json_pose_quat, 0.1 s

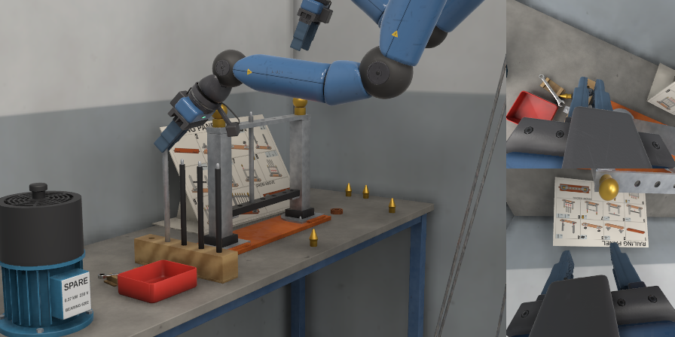R 697 -207 472, 37 9 -93, -25 97 0, 56. L 675 342 270, 68 19 -71, 27 -96 0, 11. Base. Camera -434 1479 483, 60 -78 -17, -79 -61 -1
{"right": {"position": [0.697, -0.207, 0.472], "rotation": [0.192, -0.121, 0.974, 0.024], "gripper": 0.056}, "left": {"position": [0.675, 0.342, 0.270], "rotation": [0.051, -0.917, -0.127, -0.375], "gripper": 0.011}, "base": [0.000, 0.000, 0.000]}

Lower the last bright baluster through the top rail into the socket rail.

{"right": {"position": [0.696, -0.207, 0.472]}, "left": {"position": [0.675, 0.339, 0.310], "rotation": [0.052, -0.915, -0.124, -0.380], "gripper": 0.000}}
